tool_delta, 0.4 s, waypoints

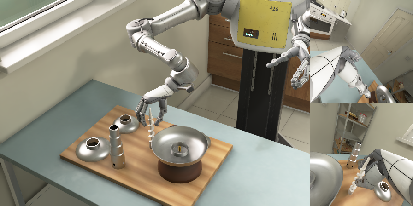R -56 943 1204, -19 93 -31, -94 -26 -20, 33, tips 15 27 134, 25 75 135, 6 76 135, -11 76 131. L 401 738 1195, -82 39 -42, -49 -8 87, 104, tips 9 10 133, 25 -112 135, 7 -113 135, -11 -113 131. Base. Camera 1086, -2 58 82, 100 4 0

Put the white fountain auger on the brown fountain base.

R500500500500501500491t501504500i500494500m500494500r500494500 L500500501 B500500500
